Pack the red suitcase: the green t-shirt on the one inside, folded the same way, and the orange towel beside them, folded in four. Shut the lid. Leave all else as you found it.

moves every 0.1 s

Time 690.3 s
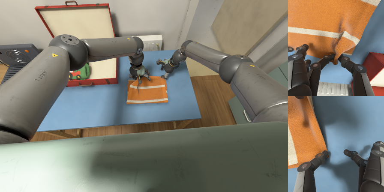C564 R539693389471594519500480598040t500470645i523598633m500528646r477603629e583588313 L495678368499599515401501486003t500513646i523422645m500492648r477422645e451569313 E495564

L504481494507500501500
L502487495505500500500
hold
hold
hold
hold
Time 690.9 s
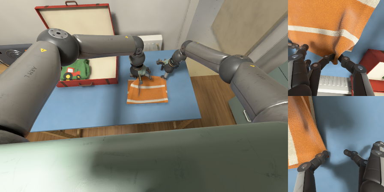C564 R538693389470594519500480598041t500470645i523598633m500528646r477603629e583588314 L496674367498598521401501486003t500512645i523422645m500492648r477422645e445565314 E495564

L498499498m500520490
L496499499t500496497i500494497m500509494r500493497e503498501
Rt500499500 L494499500t500512500i500486492m500488499r500483491
L494499500t500523500i500482489m500475499r500482489
L493499500t500525500i500483489m500474499r500483487
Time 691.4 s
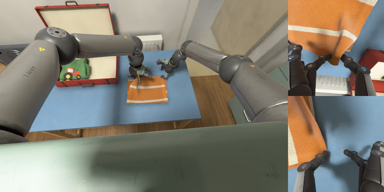C564 R539693389470594519500480598041t500470645i523598633m500528646r477603629e583588314 L494674367498598521401501486031t500525646i523408637m500477647r477406636e445564314 E495564

L494499500i500487490m500480499
Rt500499500 L493499500t500509499m500491499r500491492
L492499499m500498500r500492493
L491498499t500501500i500496496
L491498499i500496496r500496496
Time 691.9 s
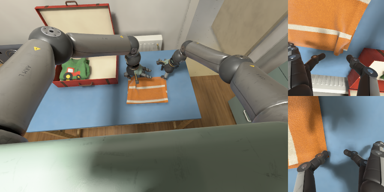C564 R539693389471594519500480598041t500470645i523598633m500528646r477603629e583588314 L490674367498598521401501486056t500538645i523401632m500464646r477399630e441564314 E495564

L491498499
L491498499r500498498
L492498499r500496497
L494499498i500496496
Lr500498498
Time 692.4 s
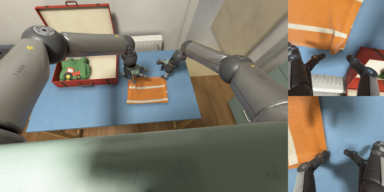C564 R539693389471594519500480598041t500470645i523598633m500528646r477603629e583588314 L486673367498598521401501486056t500538645i523401633m500464646r477397629e438563314 E495564

hold
Li500496496
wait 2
Li500496496
L500500500
L500500501
L500500500
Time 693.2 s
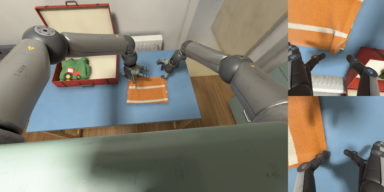C564 R539693389471594519500480598041t500470645i523598633m500528646r477603629e583588314 L487674368498598521401501486056t500538645i523402633m500464646r477397629e438563314 E495564

Li500496496
hold
Li500494494
L499499500500499500500
L498499503500496499500
L497500506500492498500i500496496
L496501508499490497500
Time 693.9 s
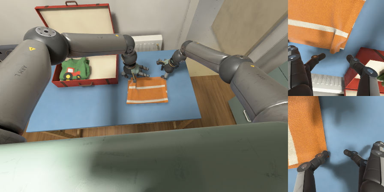C564 R539693389471594519500480598041t500470645i523598633m500528646r477603629e583588314 L486674369498598520402503480056t500538645i523401632m500464647r477397629e438564314 E495564

L496502509499489496500
L496503510499487496500
L497505510499486496500
L498505511499485496500i500496496
Rt500500501 L498506511499484496500
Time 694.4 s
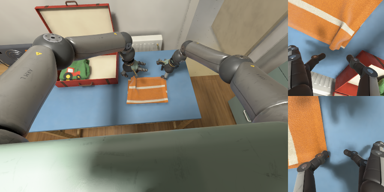C564 R539693389471594519500480598041t500470645i523598633m500528646r477603629e583588314 L485676375501598518409508459056t500538645i523402633m500464647r477397629e441569313 E495564

L498506512499484495500
L499508511499484495500
L500509510500485494500i500496496
Rt500499500 L501510510500485494500
L501510510500486494500
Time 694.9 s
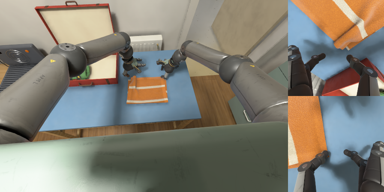C564 R539693389471594519500480598040t500471645i523598633m500528646r477603629e583588314 L484681381505598517426515434056t500538645i523402633m500464647r477397629e450575311 E495564

L502511507500486494500
L501512505500487494500i500496496e537515489
L502510506501489495500i500494494e539515487
L504505507501491496500e522511490
L502504503500494497500e505506496
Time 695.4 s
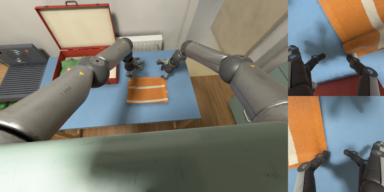C564 R538693389470594519500480598040t500470645i523598633m500528646r477603629e583588314 L487688388512598519447522418056t500538645i523401633m500464647r477397629e465582306 E495564

Rt500499500 L498503497500497499500i500496496
L497500497
hold
hold
hold
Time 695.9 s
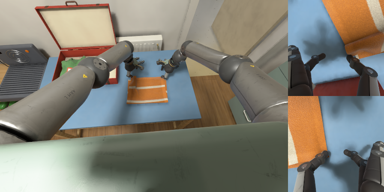C564 R539693389471594519500480598040t500471645i523598633m500528646r477603629e583588314 L487689388512597519450522416056t500538645i523401633m500464647r477397629e465583306 E495564

L498500496i500496496
L498502495501500500500e494499502
L499504494502500500500e490498503
L499504495502500500500e492500502
L499504495502500500500i500496496e496503499
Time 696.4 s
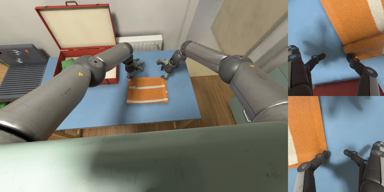C564 R539693389471594519500480598040t500470645i523598633m500528646r477603629e583588314 L487691387512597521450524417056t500538645i523402633m500464647r477397629e461582307 E495564

L499503496e498503499
L499501496e500502498
Lt500499500e502502498
Li500496496
hold
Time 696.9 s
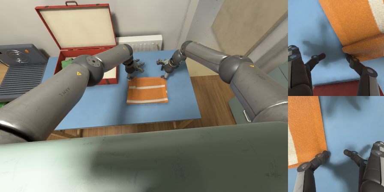C564 R539693389471594519500480598040t500471645i523598633m500528646r477603629e583588314 L487692387512597522450525417055t500537645i523402633m500464647r477397629e460582308 E495564

Li500494494
hold
L499500497
L498500497t500501500i500496496
Rt500498501 L498500497
R501500499 L496500497
L493500496
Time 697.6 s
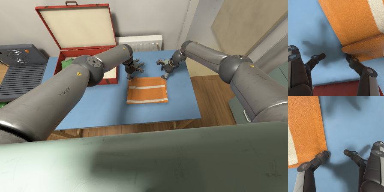C564 R539693389471594519500480598040t500470645i523598633m500528646r477603629e583588314 L487692387512597522450525417054t500536645i523401633m500464647r477397629e460582308 E495564

R503500499 L489500496
R504500498 L488500495i500496496
R505501498 L488500495t500503500
R504501498 L490499496
L491499497t500504501
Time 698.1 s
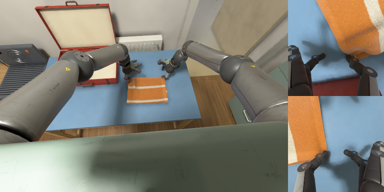C564 R541693389470594519500480598041t500470645i523598633m500528646r477603629e584588314 L482692385512597522450525417054t500536644i523402633m500464647r477397629e452579310 E495564

R503500498 L492500498i500496496
Rt500499500 L495500498
hold
hold
L498498498t500504500i500496496
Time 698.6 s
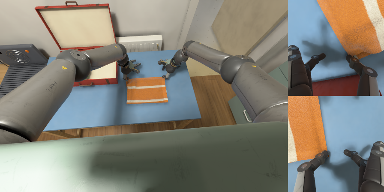C564 R541693389470594519500480598040t500470645i523598633m500528646r477603629e585588313 L480692385512597522450525417054t500536645i523402633m500464647r477397629e450579310 E495564

R500498499 L498496498
R500495498 L498494498
R500493498 L499492498
R500490498 L499489498t500501500i500496496
R500488499t500501500e503492503 L500488498t500498500
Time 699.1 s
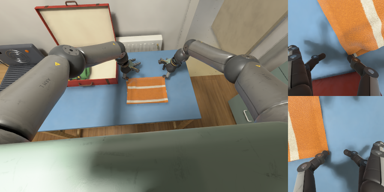C564 R541690388471594520500479598041t500470645i523598633m500528646r477603629e587587313 L480689385512597522450525417058t500540645i523402634m500464647r477397629e446576311 E495564

R499486499 L499487498
R500484498 L500486498500501500500
R505482493501503501500 L500485495499506502500i500496496
R511480488502505503500 L502484492498510504500
R521477479502506503500 L506483487498512505500
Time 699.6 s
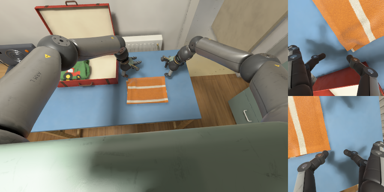C564 R545681385470592523505478597040t500471645i523598633m500528646r477603629e599583310 L481681383510598519441521422056t500538645i523403634m500464647r477397629e443569313 E495564

R528476473502506503500 L509481483498512506500
R533474470502506503500 L508481481498511506500i500496497
R532475469501505503500 L508483481498510505500
R530476470501504503500e538484471 L507485482498509504500
R526480474501503502500e531484474 L507486484499508503500i500496496
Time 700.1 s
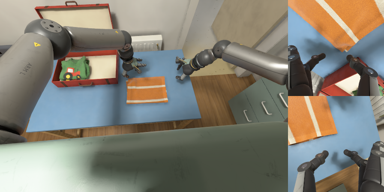C564 R562668370468590529516475595040t500471645i523598633m500528646r477603629e624577294 L485673374504599515425513435056t500538645i523401632m500464647r477397629e442559315 E495564

R516488484501502501500e517490485 L504491489
Li500496497
R499499499 L498500499499500500500i500497498
Li500496497
Li500499499
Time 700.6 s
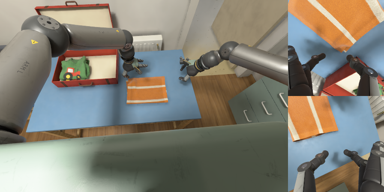C564 R565667367467590530517475595040t500471645i523598633m500528646r477603629e629574289 L486672372504599514424512437056t500538645i523398630m500464647r477397629e442557315 E495564

hold
L500498499t500505502i500504503m500495502r500504504
Lt500518504i500513509m500482503r500513510
Lt500527503i500522514m500475502r500522515
Lt500530499i500523513m500469498r500522513
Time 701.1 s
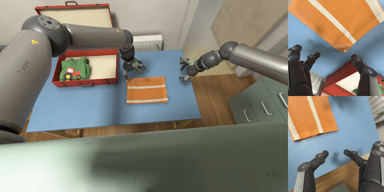C564 R565667367467590530517475595040t500471645i523598633m500528646r477603629e629574290 L486671372504599514424512437095t500557649i523413640m500444650r477412640e442557316 E495564

Li500517509m500478497r500518509
Lt500515496m500487497r500510504
hold
R499499499
L499499498t500500499i500502500m500502500r500502500
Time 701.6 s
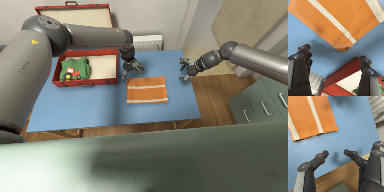C564 R564667367467590530517475595040t500471645i523598633m500528646r477603629e629574290 L486671372504599514424512437126t500574645i523426647m500427647r477426646e442557316 E495564

L502499497500502500500t500495500i500505500m500505500r500505500
L504499495500504501500t500492500i500508500m500509500r500508500
L506499494500505501500t500490500i500510500m500510500r500510500
L507499493500505501500t500490500i500510500m500510500r500511500
L508499493500506502500t500492500i500511500m500510500r500511500
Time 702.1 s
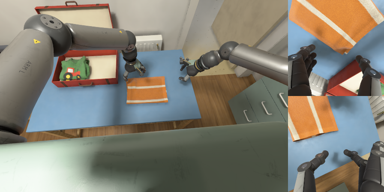C564 R564667367467590530517475595040t500471645i523598633m500528646r477603629e629574290 L489671370503599513419510443104t500563645i523439647m500440647r477440647e444557316 E495564

L508500492499506502500t500494500i500511500m500511500r500511500
L509500492499507502500t500494500i500511500m500511500r500511500
L509500491500507502500t500494499i500511500m500511500r500511500
L510500491500508502500t500493499i500511500m500511500r500511500
L510500490499508502500t500492499i500511500m500512500r500512500
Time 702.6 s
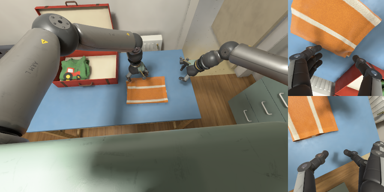C564 R564667367467590530517475595040t500471645i523598633m500528646r477603629e629574290 L495672366500599512411506455079t500554645i523456647m500457647r477456647e449556316 E495564

L510500490499508502500t500491500i500510500m500505500r500505500e510506499
L511501490499508502500t500490500i500505500m500505500r500505500
L511502490499509501500t500490500i500504500m500504500r500504500
L510501490498509501500t500490500
L510503491497508500500t500499500i500503500
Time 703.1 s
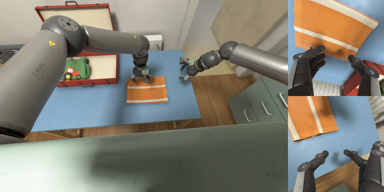C564 R564666368467590530517475595040t500471645i523598633m500528646r477603629e629574290 L501673361499600509405502469059t500541645i523464647m500464647r477464647e453557315 E495564

L510505491497508499500t500496499i500504499m500504499r500504499
L508506491497508499500t500498500i500500499m500500499r500501500e506513497
L508507491498507499500t500498500i500500499m500501500
L507508493498506499500t500494500i500501500m500501500r500502500
L507508493498506500500t500497500i500499500m500499500r500499500
